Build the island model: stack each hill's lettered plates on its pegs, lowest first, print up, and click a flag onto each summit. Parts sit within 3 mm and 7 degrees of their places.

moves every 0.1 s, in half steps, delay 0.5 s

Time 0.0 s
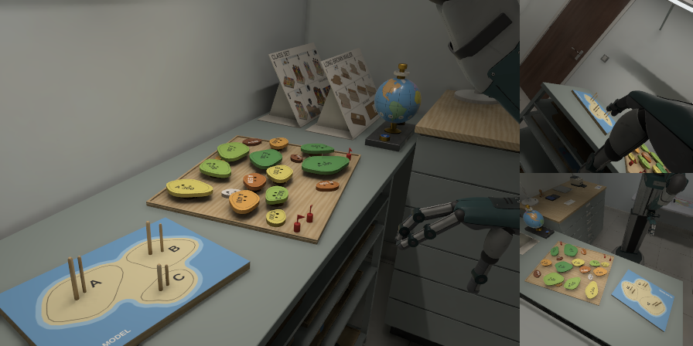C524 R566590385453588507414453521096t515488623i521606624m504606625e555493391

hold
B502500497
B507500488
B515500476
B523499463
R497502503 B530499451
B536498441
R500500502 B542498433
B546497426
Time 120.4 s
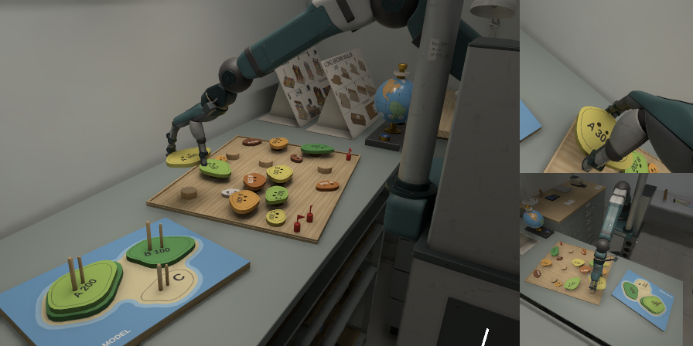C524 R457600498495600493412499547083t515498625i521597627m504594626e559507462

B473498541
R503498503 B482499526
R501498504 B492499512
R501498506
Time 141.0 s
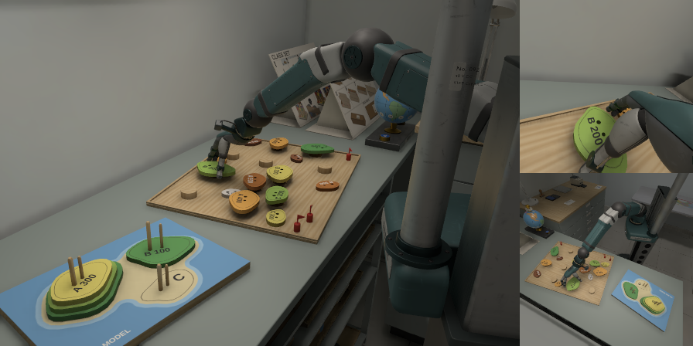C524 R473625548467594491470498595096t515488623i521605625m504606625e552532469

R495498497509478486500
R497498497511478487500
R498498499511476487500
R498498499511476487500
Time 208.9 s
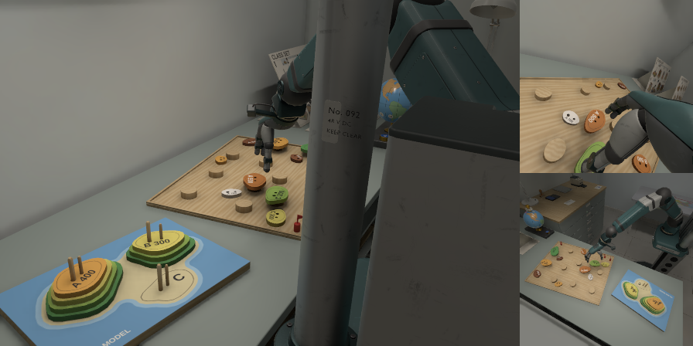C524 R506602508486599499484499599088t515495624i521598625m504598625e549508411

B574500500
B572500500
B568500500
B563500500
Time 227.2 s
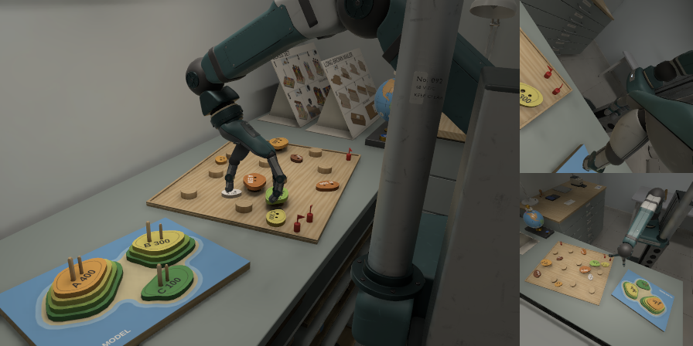C524 R499597454493598483592500460080t515500624i521594625m504595625e540507422

B505500499
B513500497
B523500494
B532500491
B541499488
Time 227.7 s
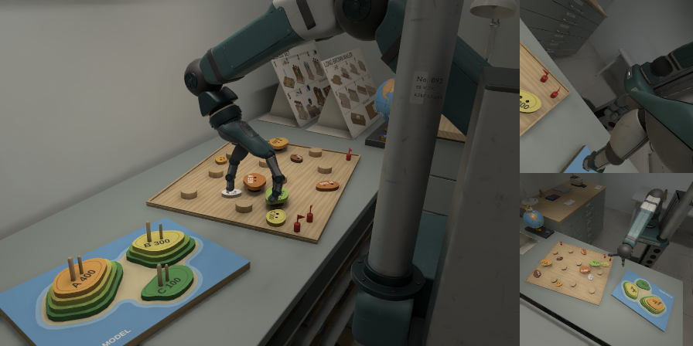C524 R499597454494599485591499458080t515500624i521594625m504595625e540508422

B548499487
B556499487
B562499487
B567499485
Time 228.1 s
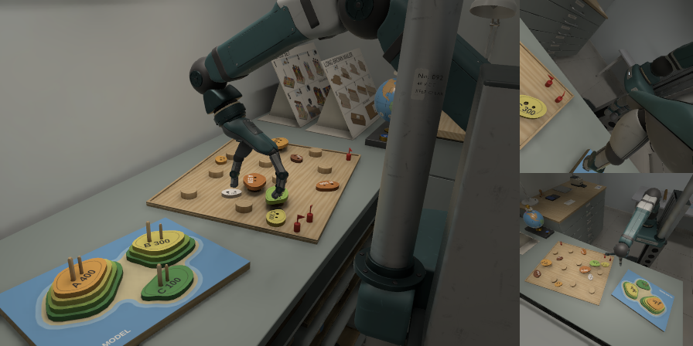C524 R502597460494599485590499457080t515500624i521594625m504595625e542508427

B570499485
B573499484
B574499483
B575499483
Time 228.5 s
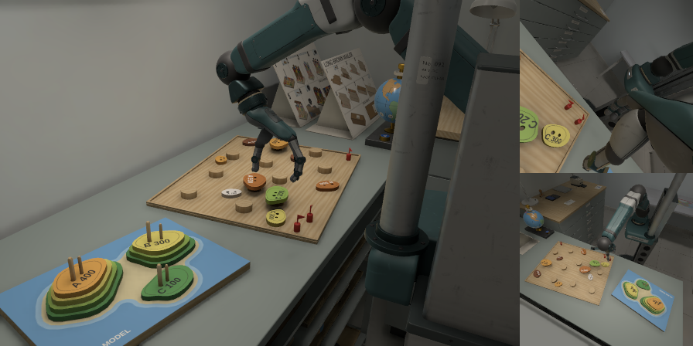C524 R514597482494599485589499454080t515500624i521594625m504595625e551508445

B574499484
B570499485
B566499486
B561499487
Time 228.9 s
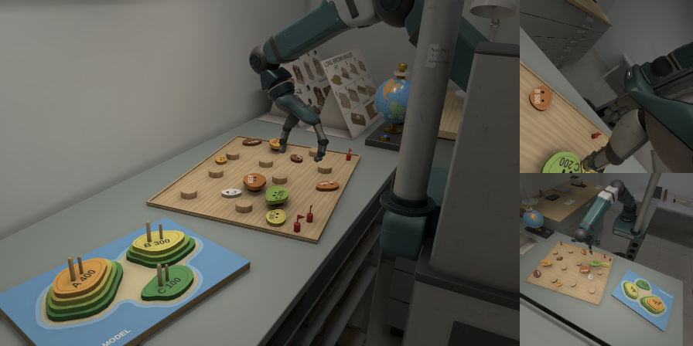C524 R531597512493599486587499450080t515500624i521594625m504595625e566508473

B556499488
B549499489
B540499492
B531499494
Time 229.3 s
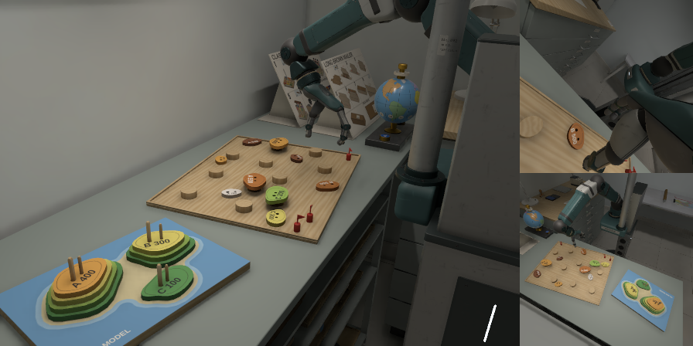C524 R549597542492599486584499446080t515500624i521594625m504595625e583508501

B522500497
B513500499
B504500501
B500500507
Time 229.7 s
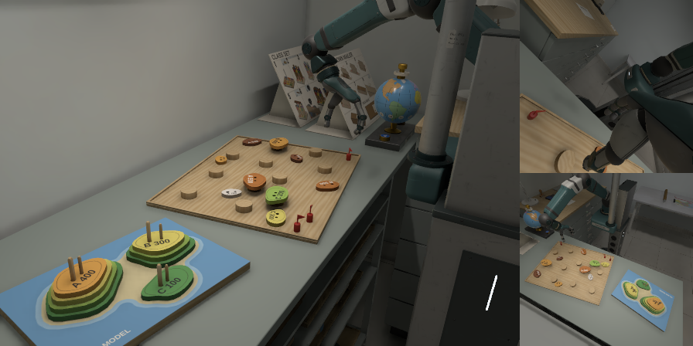C524 R564597564492599486582499443080t515500624i521594625m504595625e597508523

B499500516
B500500526
R500500498 B500500535
B500500544
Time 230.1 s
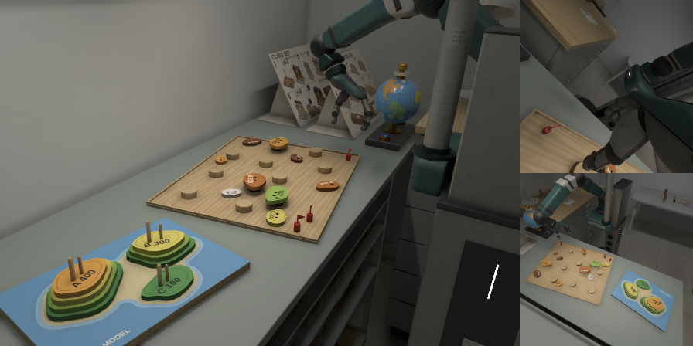C524 R569597571492599486582499442080t515500624i521594625m504595625e603508532

B500500552
R498498499 B500500559
B500500566
B500500571
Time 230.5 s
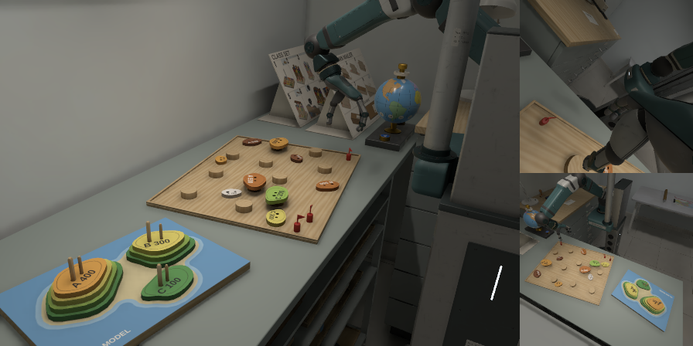C524 R564597567492599486585499447080t515500624i521594625m504595625e601508530

R500500498 B500500577
B500500581
B500500584
B500500586
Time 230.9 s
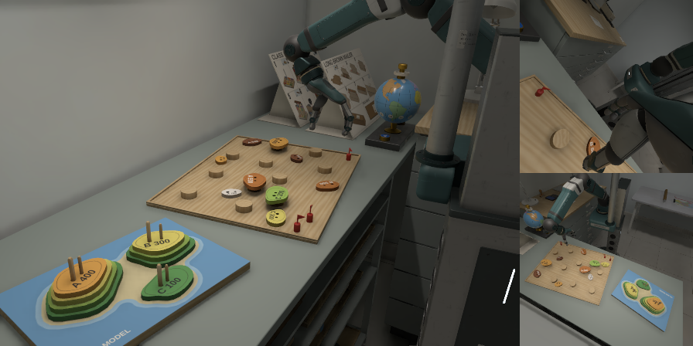C524 R550597554495599485592499460080t515500624i521594625m504595625e593507524

B500500587
B500500588
B500500587
B500500585
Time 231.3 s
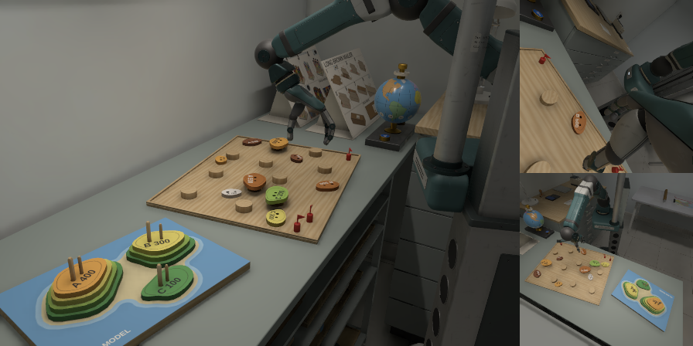C524 R534597531498599484598499481080t515500624i521594625m504595625e582508512

B500500582
B500500578
B500500573
B500500567
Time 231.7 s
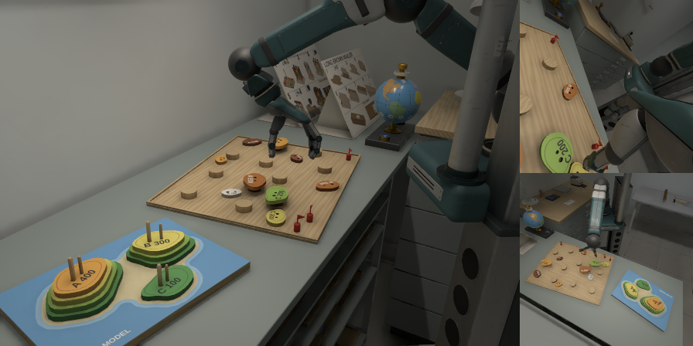C524 R522597503502599484600499506080t515500624i521594625m504595625e573508496

R500500502 B500500561
B500500553
B500500545
R500500502 B500500537
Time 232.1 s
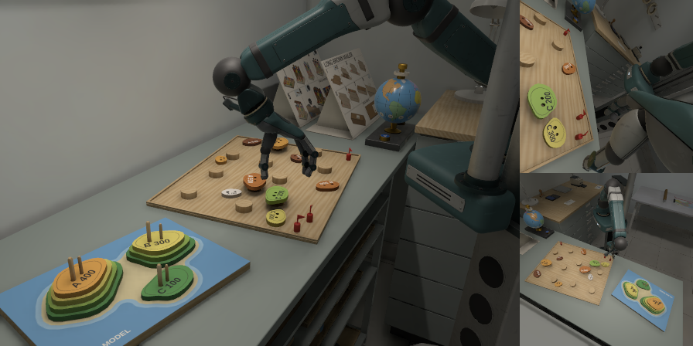C524 R517597474506599485596499529080t515500624i521594625m504595625e569508479

B500500528
B500500519
R501500504 B500500509
R499500504
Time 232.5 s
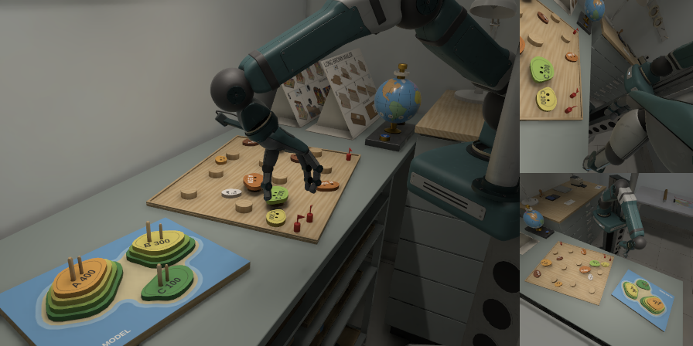C524 R518597454508599487590499544080t515500624i521594625m504595625e568508466

hold
hold
hold
R489502531500508500500
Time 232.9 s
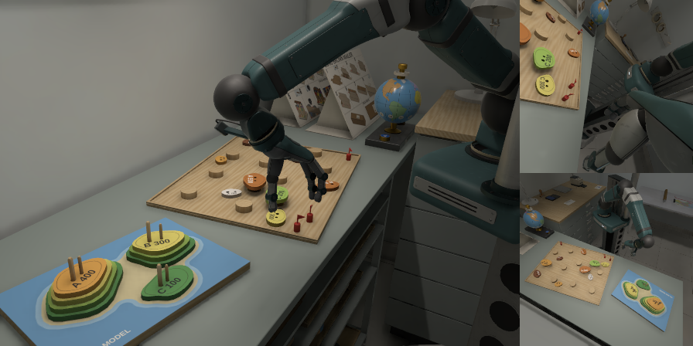C524 R520597445509599487586499551080t515500624i521594625m504595625e569508460

R474504566500516500500
R460506602500526500500
R454506619500530500500
R452508630500532500500
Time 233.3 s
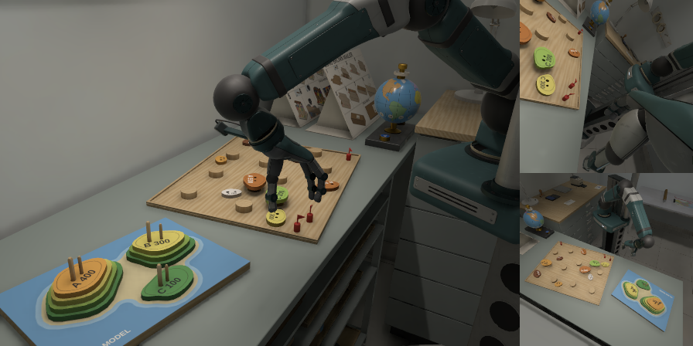C524 R520597445509599487586499551080t515500624i521594625m504595625e569508460

R453508632500532500500
R461508634500532502500
R472508636502532501500
R484508637502532500500
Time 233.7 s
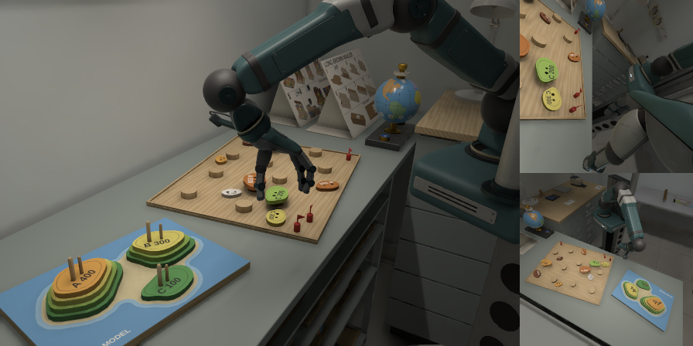C524 R513598460507599486592499539080t515500624i521594625m504595625e566509467

R491508638500530500500
R494508635500528500500
R496506626500526502500
R495506602502522501500
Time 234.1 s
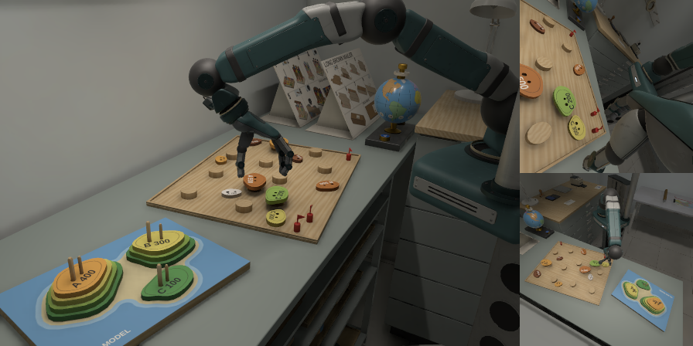C524 R504599488504599484598499518080t515500624i521594625m504595625e559517482

R497504575502516500500
R498502537502508500500
R499502513
hold
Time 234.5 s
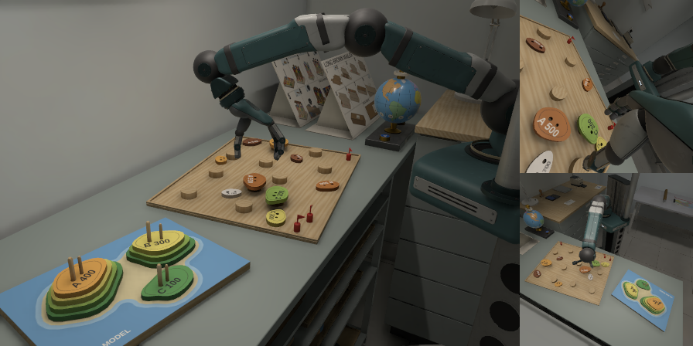C524 R502601516501599484600498496080t515500624i521594625m504595625e557526499

R499500496500500500500
hold
hold
hold
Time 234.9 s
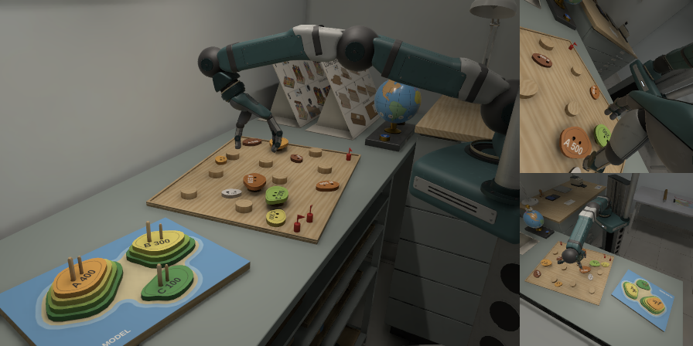C524 R501601530499599484599499486080t515500624i521594625m504595625e556535509

hold
hold
R500528498502502500500
R498554499504504499500
R497568497
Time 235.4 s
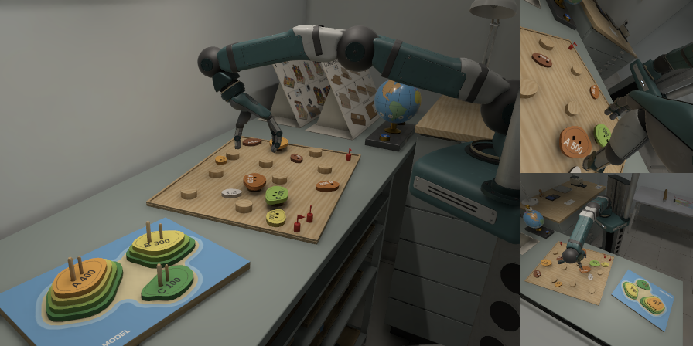C524 R501602530499599484599499487080t515500624i521594625m504595625e556535509

R498562499502502501500
R500558500
R500554500
R500550500500500500500
R500544500
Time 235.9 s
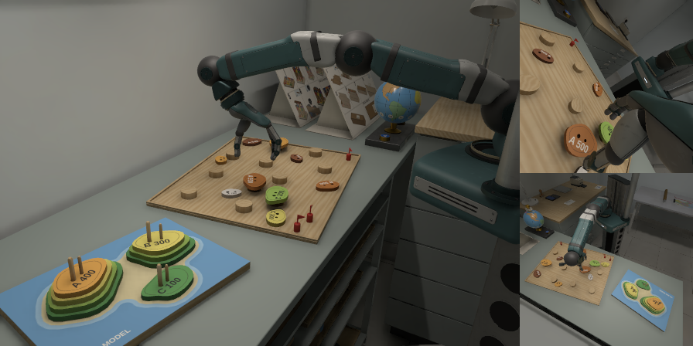C524 R501608530499599486599498485080t515500624i521594625m504595625e555538509

R500528500
hold
hold
hold
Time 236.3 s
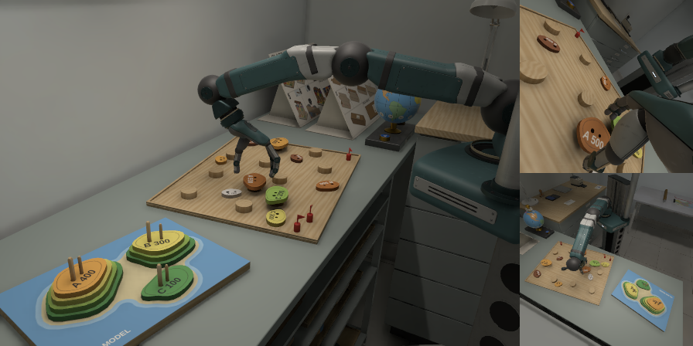C524 R501620529499599487599499484080t515500624i521594625m504595625e554544509

hold
Rt500506500i500495500m500494500
Rt500512500i500488500m500488500
Rm500488500
Rt500511500i500489500m500488500
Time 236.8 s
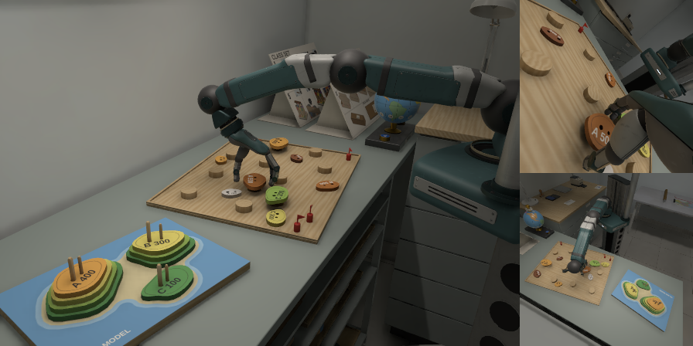C524 R501625529499599487599499484080t515500624i521594625m504595625e553548509

Rt500505500i500494500m500497500
Rt501507500i500496500
Rt501517499i500492499m500497499
Rt502523497i500488498m500494498
Rt501522497
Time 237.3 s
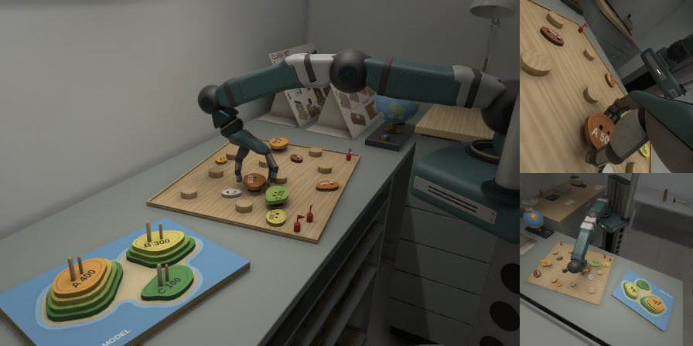C524 R501625529499599487599499484061t515509624i521585626m504585625e553548509

Rt501523496i499484498m500491498
hold
hold
R499476496499496502500
R497454488495490505500
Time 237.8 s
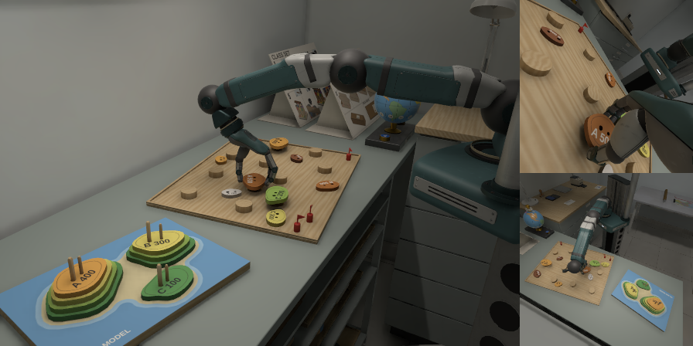C524 R501625529499599487599499484057t515511625i521582625m504583625e553548509

R493452469491476514500
R488470449485460522500
R480482433478444530500
R476486423477434532500
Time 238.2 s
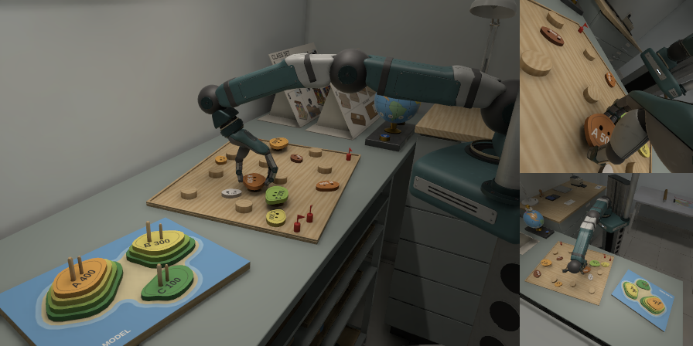C524 R501625529499599487599499484056t515511624i521582625m504582625e553548509

R475486420477430534500
R475486420479428534500
R476488421481426531500
R474488422482426531500
